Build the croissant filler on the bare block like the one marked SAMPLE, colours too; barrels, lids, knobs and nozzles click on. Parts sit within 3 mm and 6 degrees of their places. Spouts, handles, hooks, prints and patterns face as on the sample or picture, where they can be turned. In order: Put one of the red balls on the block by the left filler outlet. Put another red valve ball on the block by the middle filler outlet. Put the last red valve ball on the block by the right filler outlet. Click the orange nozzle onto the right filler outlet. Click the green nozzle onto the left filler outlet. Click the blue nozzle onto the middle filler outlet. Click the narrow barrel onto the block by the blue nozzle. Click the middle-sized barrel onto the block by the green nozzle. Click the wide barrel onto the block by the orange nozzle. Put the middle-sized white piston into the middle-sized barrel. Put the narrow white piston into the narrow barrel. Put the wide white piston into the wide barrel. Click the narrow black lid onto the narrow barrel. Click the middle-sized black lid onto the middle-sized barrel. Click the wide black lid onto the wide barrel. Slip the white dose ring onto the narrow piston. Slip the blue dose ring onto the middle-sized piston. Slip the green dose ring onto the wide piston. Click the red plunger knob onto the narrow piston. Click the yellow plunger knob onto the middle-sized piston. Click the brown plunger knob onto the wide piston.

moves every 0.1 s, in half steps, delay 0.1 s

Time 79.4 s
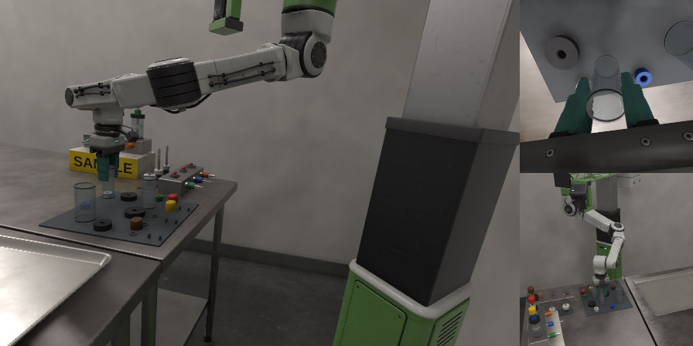C514 R396574460500600500488500401035e457501406

R550474585e482492522
R552474591e477494530
R552474593e475496535
R552474593e473496541
R552472591
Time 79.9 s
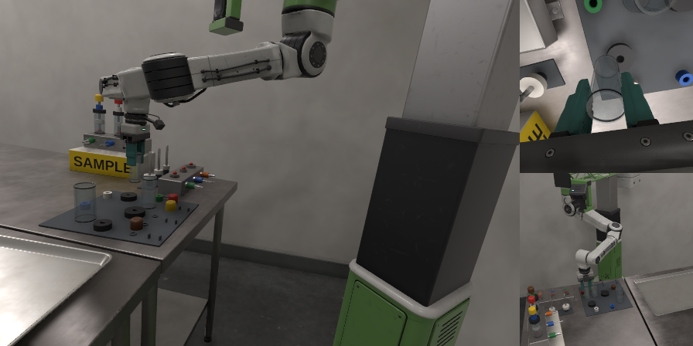C514 R409567483500600500488500401035e451499414

R552472591
R552474593
R552474593e471496563
R550474591e470490569
R550474589e472490573
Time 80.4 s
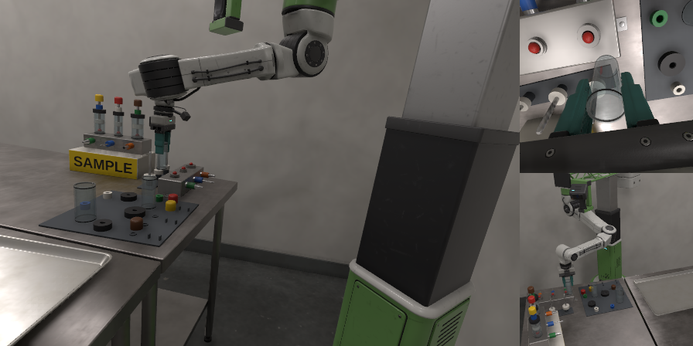C514 R423560508500600500488500401035e443498430

R546480583
R540492571
R531502553
R519508532
R510508516
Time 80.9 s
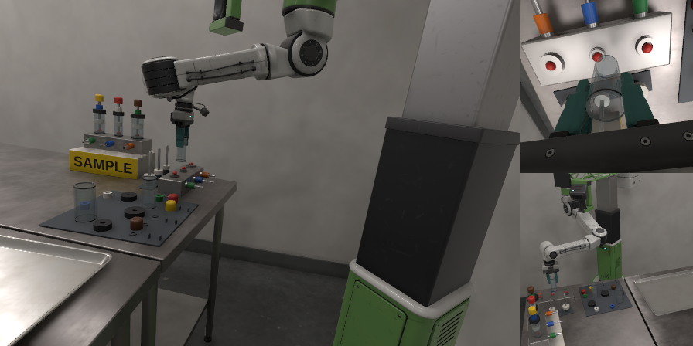C514 R433557526500600500488500401035e440499444

hold
hold
hold
R500512500
R500526500
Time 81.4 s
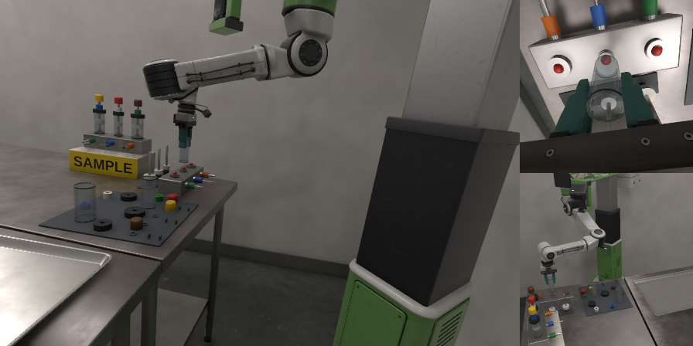C514 R434558528500600500488500401035e440500445

R500532500
R502532500
R502528500e502506502
R500522500e502504502
R500518498
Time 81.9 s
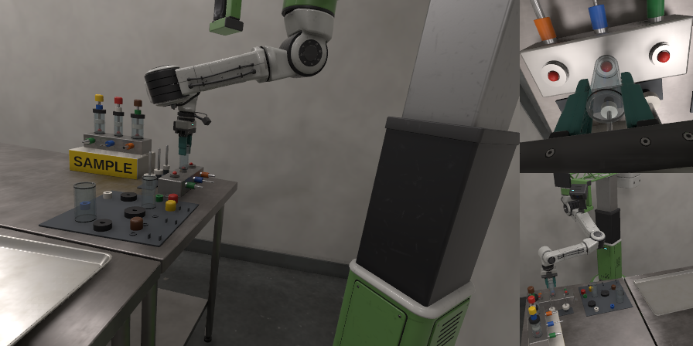C514 R434566528500600500488500401035e441503445

R500520500
R500526500
R500528500
hold
hold
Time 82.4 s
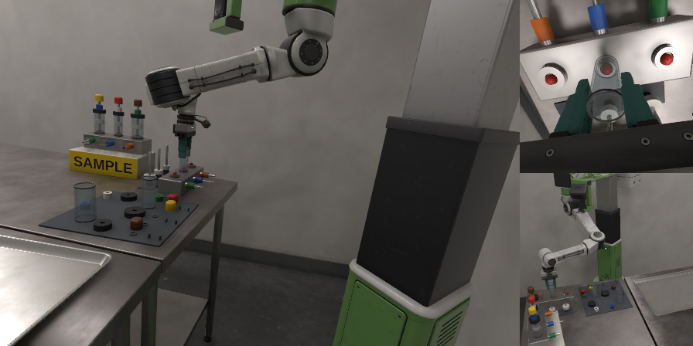C514 R434568528500600500488500401035e442504446

R500512498
R500504498
R500498498
R500494500
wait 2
R500494500500500500522
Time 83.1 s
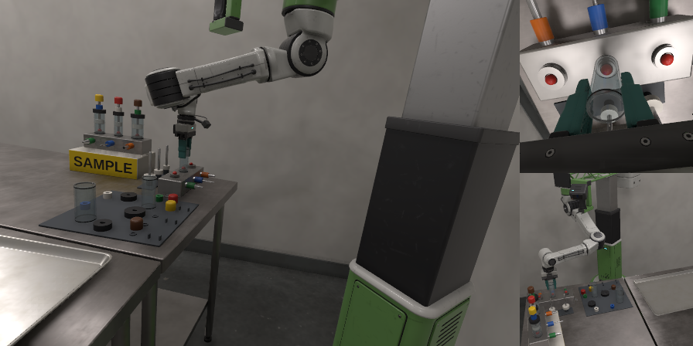C514 R434568528500600500488500401035e442504445

hold
hold
hold
hold
hold
hold
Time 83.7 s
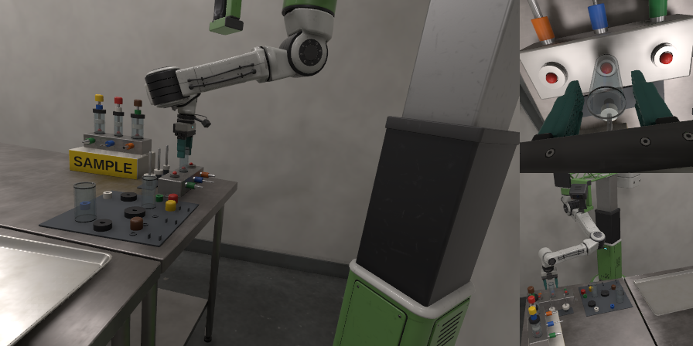C514 R434567528500600500488500401057e442504445

hold
R500492498
R500476498
R500454500
R500434500e486460502
R498428490
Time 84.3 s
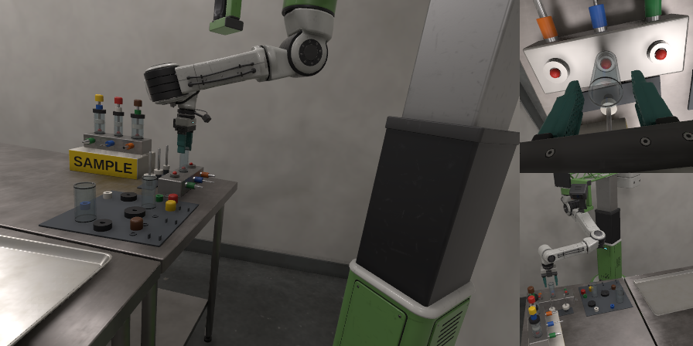C514 R434559528500600500488500401057e440499445

R497438474
R495462454
R491486434
R488504416
R488516402
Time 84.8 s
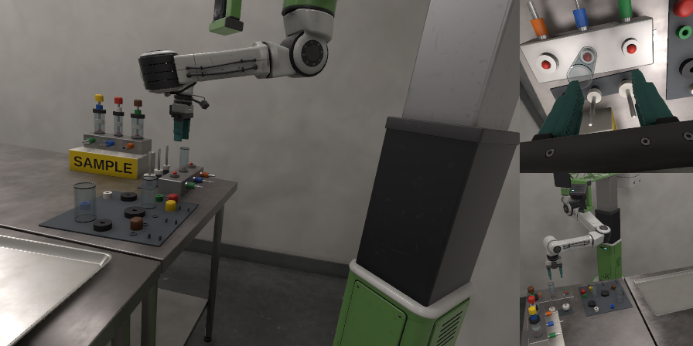C514 R432550514500600501488501401057e442496432

R486522394e540504405
R486526394e546502405
R486530394e550504413
R488534396
R486534398
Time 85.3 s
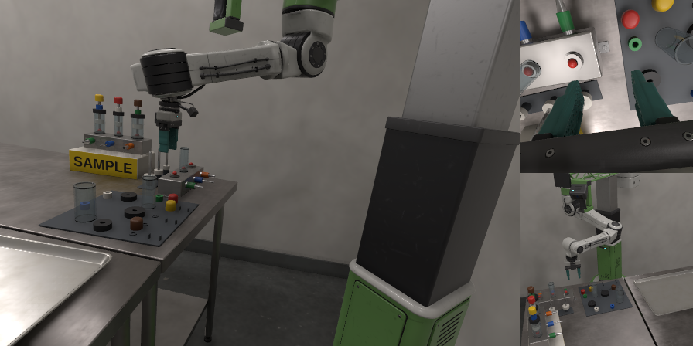C514 R428558486500600501488501401057e455498407

R486534400
R488532406
R490528420
R491520440e533496469
R495514462
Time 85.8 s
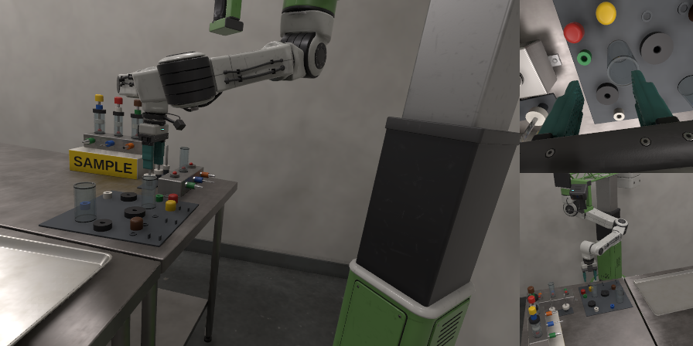C514 R425566463500600501488501401057e469499393

R498506480
R500502492
R500500498
hold
hold
R500510500
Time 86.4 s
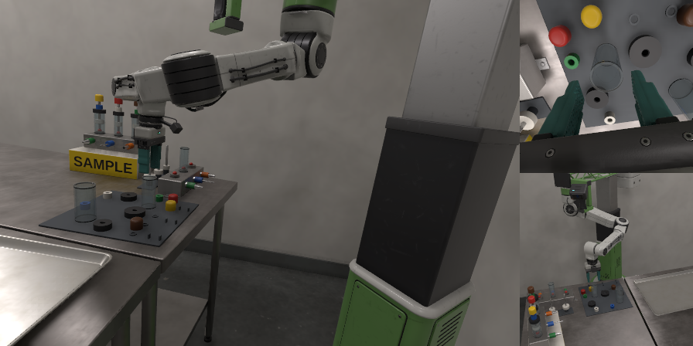C514 R425567461500600500488500401057e470499392

R500522500
R500538500
R500548500
R500550500
R500544500
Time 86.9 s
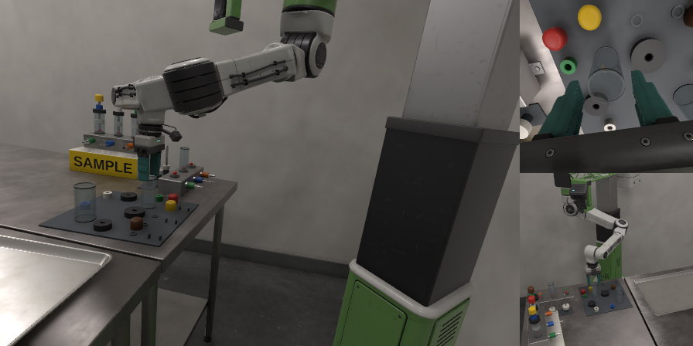C514 R425575461500600500488500401057e471505393

R500532500
R500520500
hold
hold
hold
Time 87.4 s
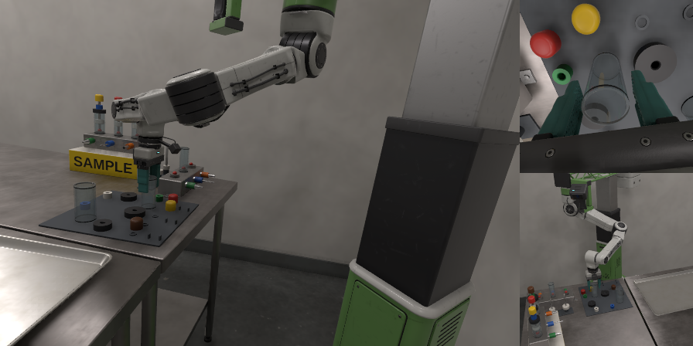C514 R425582461500600500488500401057e472507394

hold
R500500500500500500472
hold
hold
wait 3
R502496500
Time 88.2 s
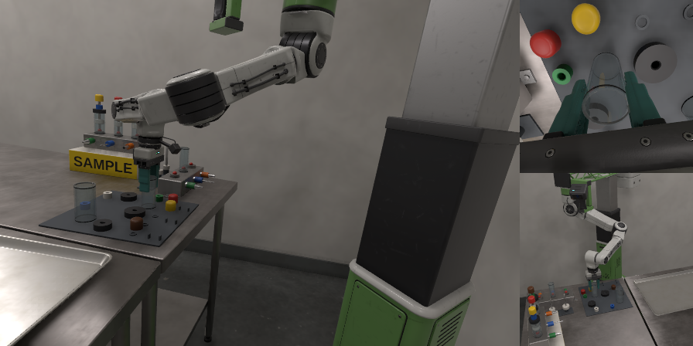C514 R425582461500600500488500401042e472507394

R502484500e494486498
R500466504
R502446520
R507434540
R509438564
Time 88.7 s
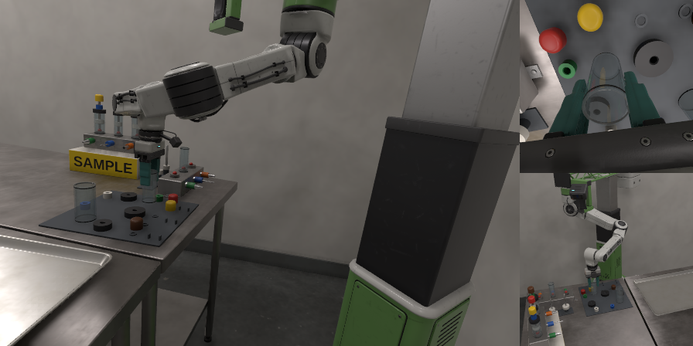C514 R425573463500600500488500401042e468502395

R512450584
R514460596e439486563
R516464600
R514468602500500500500
R514476598
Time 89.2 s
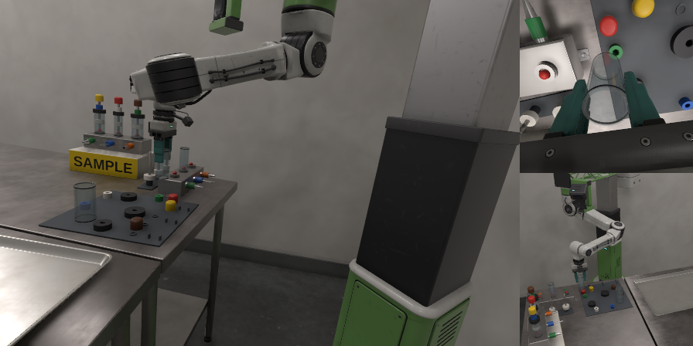C514 R429561487500600500488500401042e453500411

R512484586
R510490570
R507494550
R505498530
R502498514
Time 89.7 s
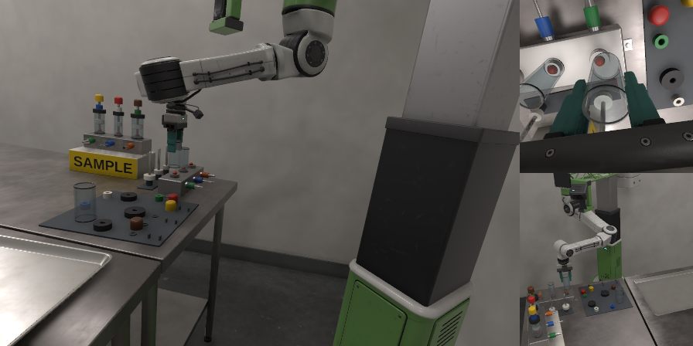C514 R431558506500600500488500401042e446500425

hold
R500500500
hold
hold
R500512500
R500524500
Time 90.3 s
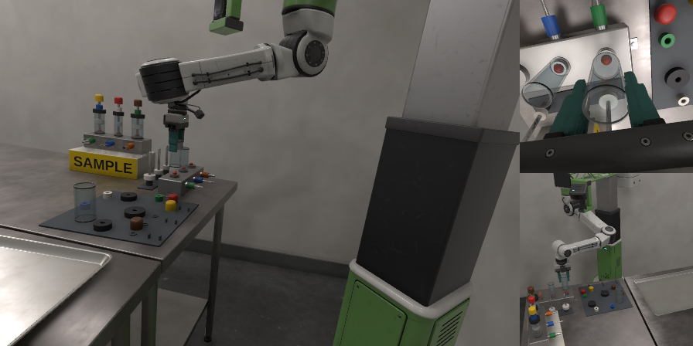C514 R431559507500600500488500401042e446501425

R502532500e504510500
R502532498
R500528498
R500522500
R500520500
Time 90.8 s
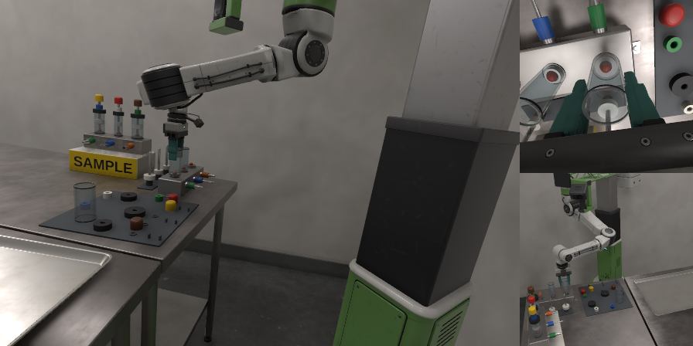C514 R431567506500600500488500401042e447504425

R500520500
R500526500
R500528500
R502528500
R502522500
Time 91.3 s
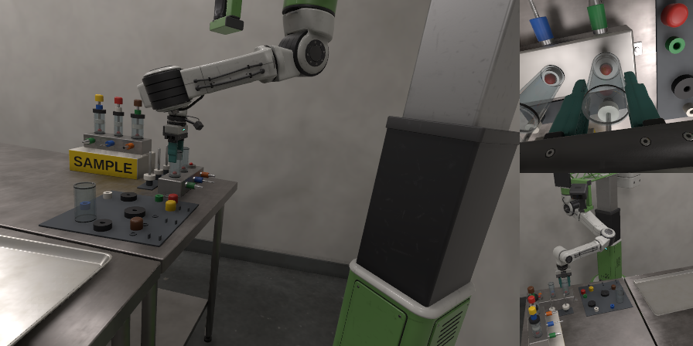C514 R431568507500600500488500401042e448505426

R500512500
R500504500
R500498500
R500494500
hold
hold
R500494500500500500522
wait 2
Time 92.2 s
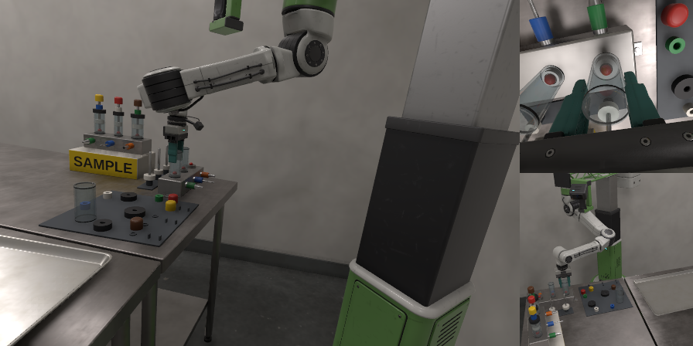C514 R431568507500600500488500401042e448505426

hold
hold
hold
hold
hold
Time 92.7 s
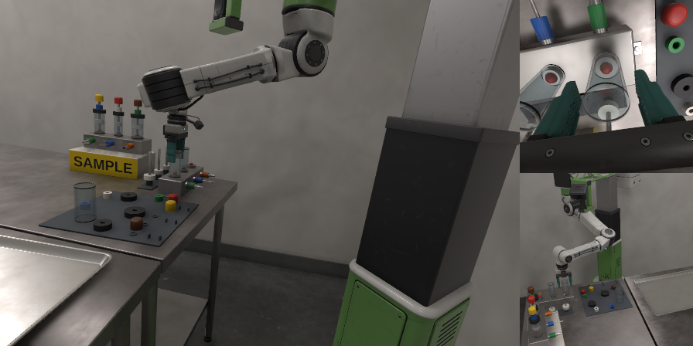C514 R431568507500600500488500401064e448505426

R502492500
R502478500
R500456498e490472496
R500434498
R496424492
R490430480
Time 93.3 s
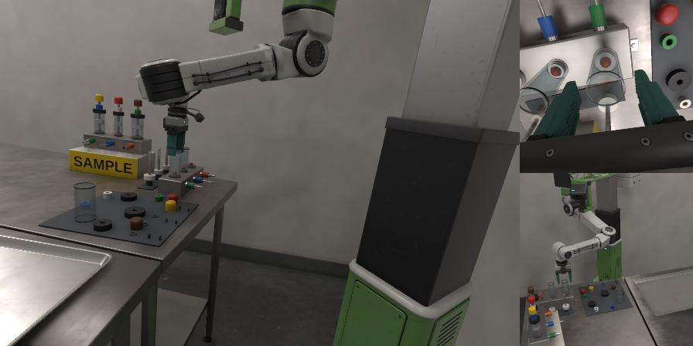C514 R431557506500600500488500401064e445498425

R481450460
R475478443
R468502427e527490443
R460516417e533496439
R458524409e539502437
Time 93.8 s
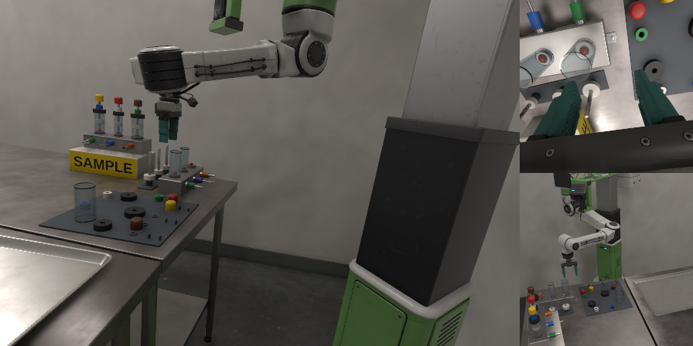C514 R425549492500600500488500401064e451494412

R458526407e541504441
R456524407e539500447
R456524407
R456524407
R458524407
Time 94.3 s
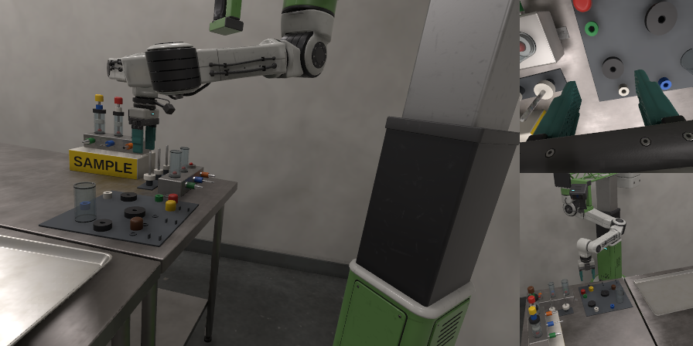C514 R413556468500600500488500401064e461495399

R458524407
R458524407e525498475
R456524407e520494478
R456524409
R462522417
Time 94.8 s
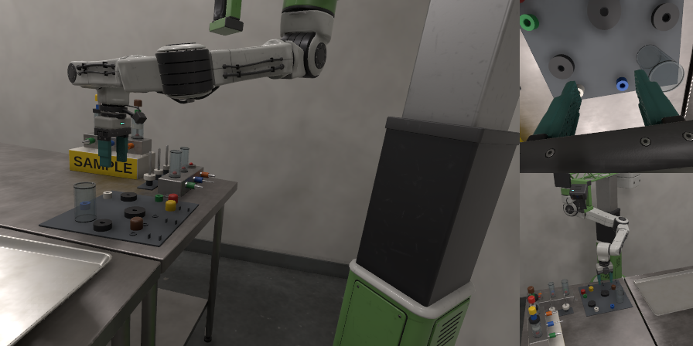C514 R402563443500600500488500401064e467496393

R468518429
R475512447
R485508468
R492504484
hold
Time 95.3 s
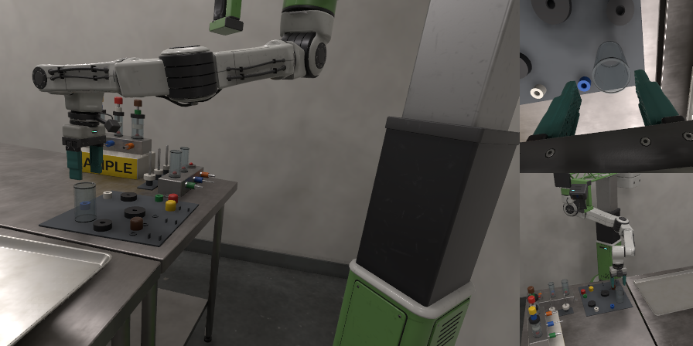C514 R395567429500600500488500401064e468497392

R500500498
hold
hold
R500508500
R502522500
R502538500
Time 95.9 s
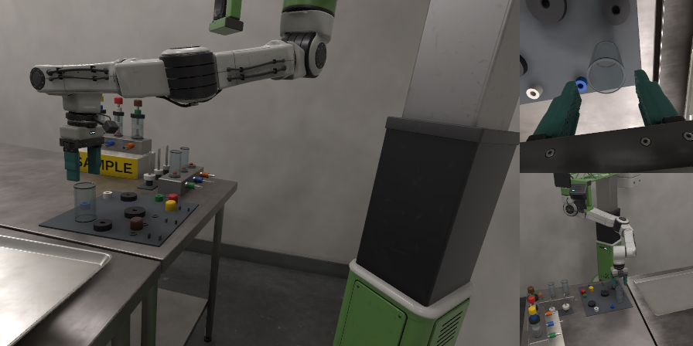C514 R395568428500600500488500401064e469498392

R502548500e500520508
R500550500e500520510
R500544500e500520510
R500532500
R500520500
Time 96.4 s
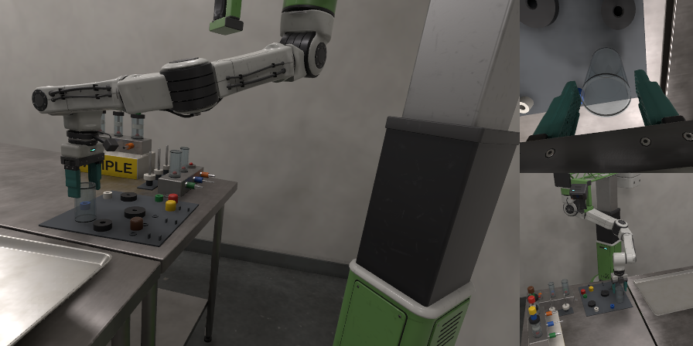C514 R395580428500600500488500401064e468503395

hold
hold
hold
hold
R500500500
R500500500500500500472
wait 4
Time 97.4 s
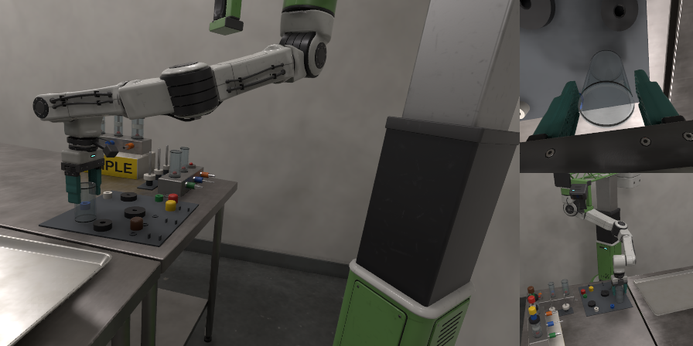C514 R395582428500600500488500401064e468504395

hold
hold
hold
hold
hold
R502490500
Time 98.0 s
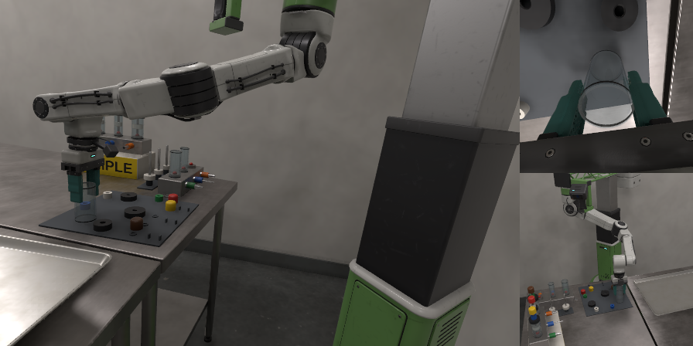C514 R395582428500600500488500401050e468504395

R502474502
R504458516
R509452540
R517452564
R522456587e480480510
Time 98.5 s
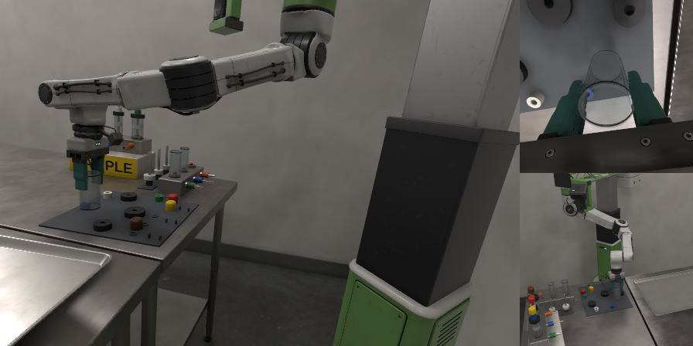C514 R397572436500600500488500401050e468500394

R526458599e474482517
R528460603e469486525
R526460603e467490531
R526460605e463490537
R526460605e461488541
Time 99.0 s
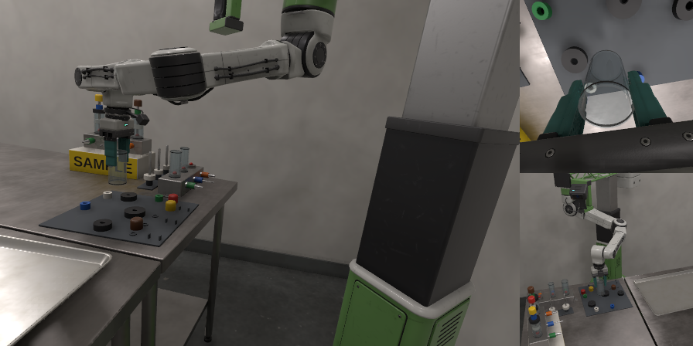C514 R404561463500600500488500401050e459497402

R528460605e459488549
R526460605e459488553
R526462603e457484559
R526462603
R528460603
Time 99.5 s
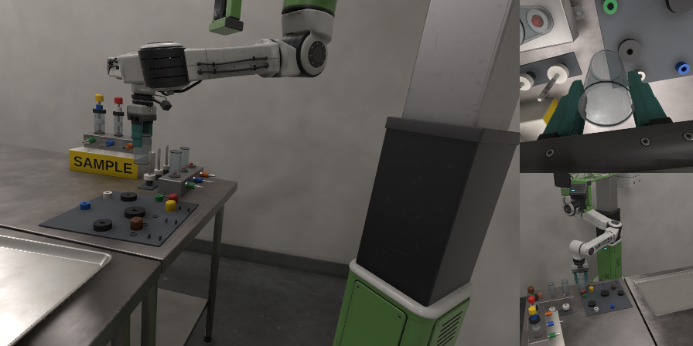C514 R411551490500600500488500401050e448493417

R528460605
R526460603
R526460603e466478585
R526460603e470474587
R528462605e476478588
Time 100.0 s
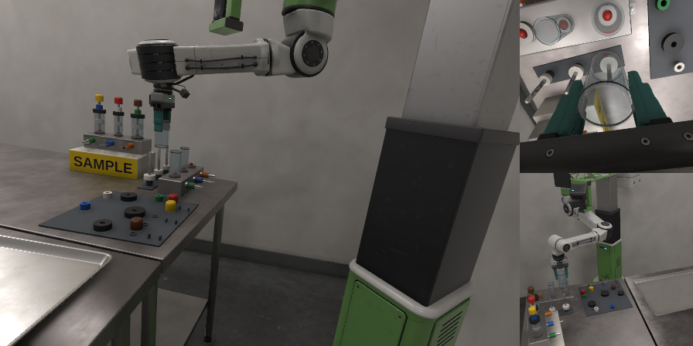C514 R418540518500600499488499401050e438488438

R528466605e482482592
R534480603e488488590
R542504597e494498588
R548538581
R549568557
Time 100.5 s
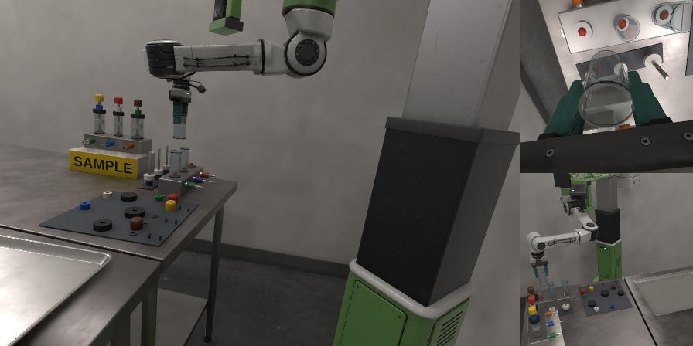C514 R427539543500600499488499401050e436487462

R543582535
R538578519
R528560509e508530506
R518538504
R508520502
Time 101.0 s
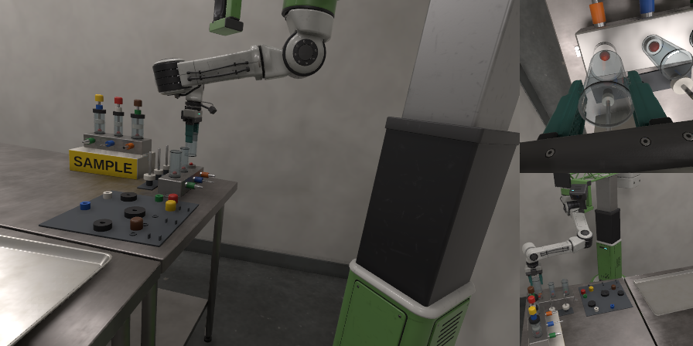C514 R436557549500600500488500401050e438497466

R504508500
hold
hold
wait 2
R500512500
R500524500
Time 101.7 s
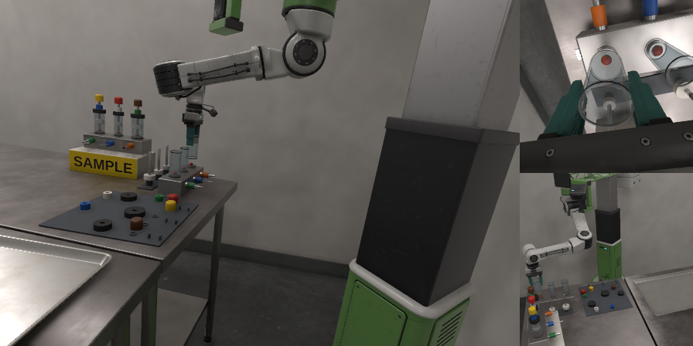C514 R436558549500600500488500401050e439498466

R500532500
R500530500
R500528498
R500524498
R500520500
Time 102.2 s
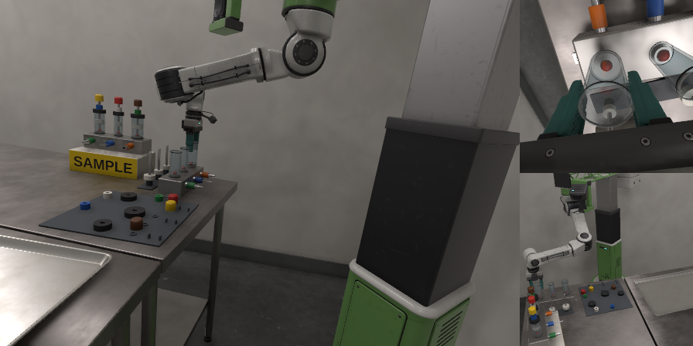C514 R436566549500600500488500401050e440502466

R500520500
R502524500
R500526500
R500524500e502506500
R500520500e502504500
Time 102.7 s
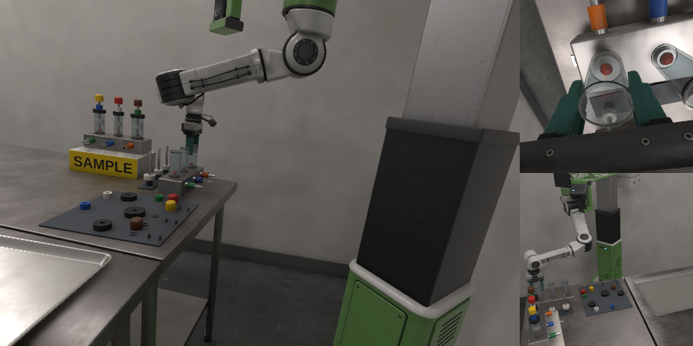C514 R436568549500600500488500401050e440503467

R500512500e502504498
R500504500e500500498
R500498500
R500494500
hold
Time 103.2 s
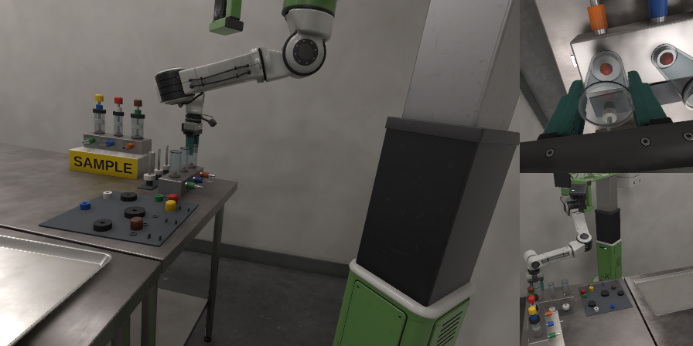C514 R436568549500600500488500401050e440502467

hold
R500494500500500500510
hold
hold
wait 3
R502492500
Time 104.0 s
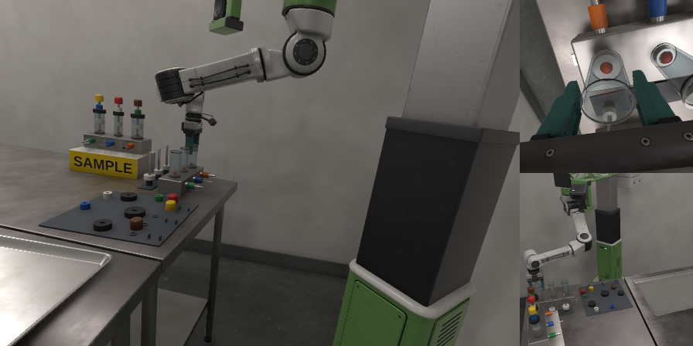C514 R436567549500600500488500401060e440502467

R500476500
R500454500
R500436498
R496436496
R486450494e490466494
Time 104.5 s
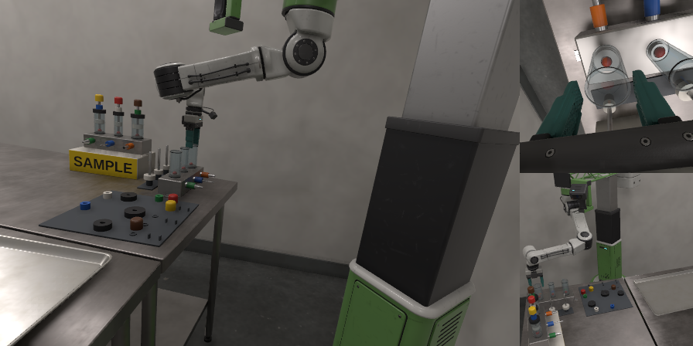C514 R436557549500600500488500401060e438497466

R466472485
R441488473
R423506462
R411522458
R415530460e500502478
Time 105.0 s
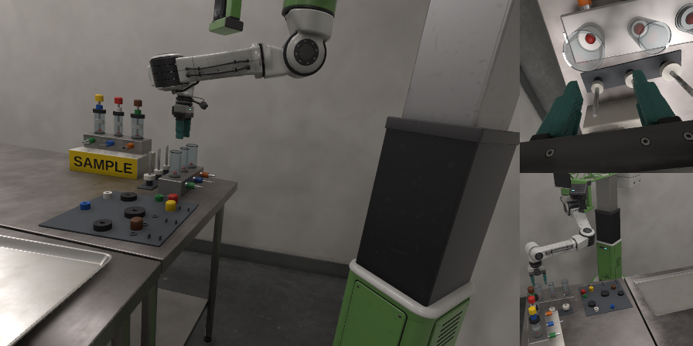C514 R423553542500600500488500401060e437494461

R425530464
R445522475
R464516483
R480508490
hold
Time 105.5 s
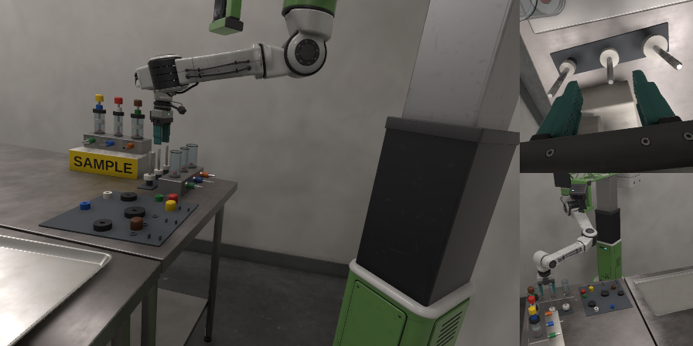C514 R407559535500600500488500401060e438495459

hold
hold
hold
R500510500500500500465
R500524500
R502540500
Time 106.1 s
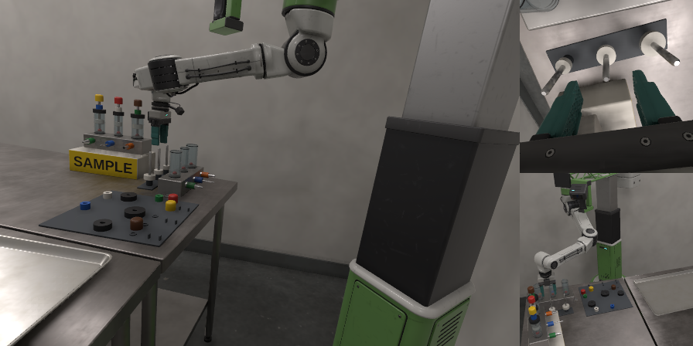C514 R406561535500600500488500401060e438496459

R502550500
R500552500
R500546500
R500532500e504510504
R500520500
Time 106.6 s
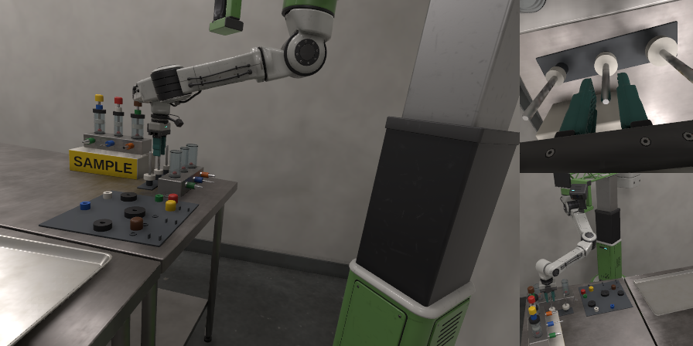C514 R407573535500600500488500401025e440502460

R500508500
hold
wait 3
R500500500500500500476
hold
hold
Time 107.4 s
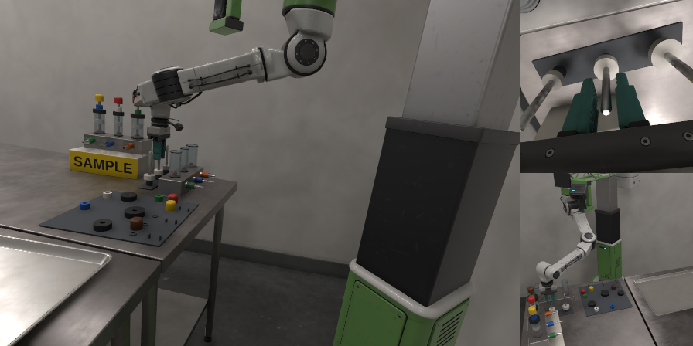C514 R406575535500600500488500401021e440502461

hold
hold
hold
R502492500
R502478500
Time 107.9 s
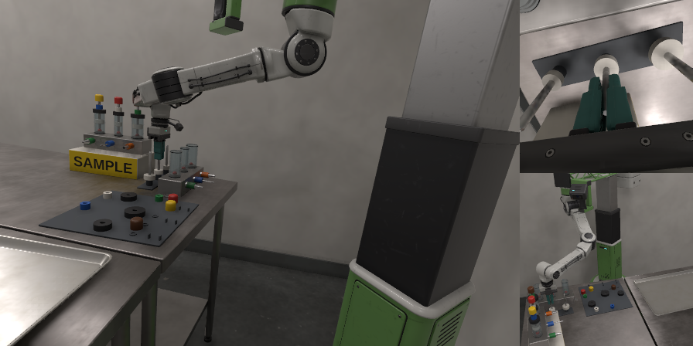C514 R407575535500600500488500401009e440502461

R500454500
R500428498
R506410492e486454480
R516404482e489452466
R527408469e491456458
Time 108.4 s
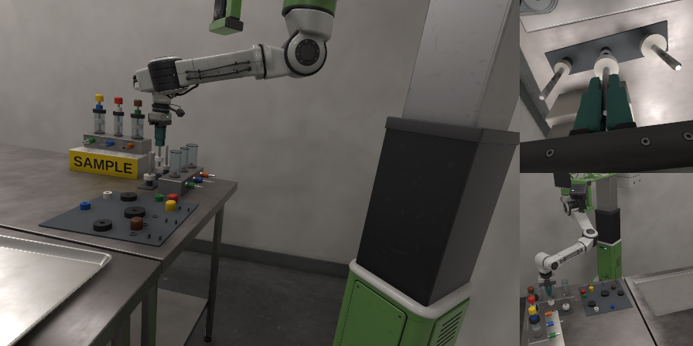C514 R408556533500600500488500401009e437493456

R537416459
R543422451
R549428443
R553440439e510478430
R557454435e514484428
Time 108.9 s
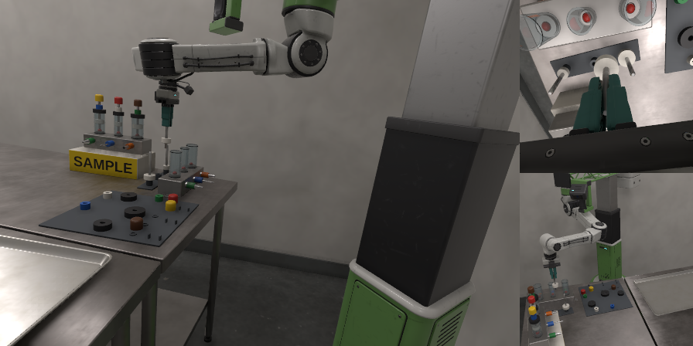C514 R420536520500600500488500401009e438486440

R555470437e515488436
R549488445
R537498459
R525504473
R514504486
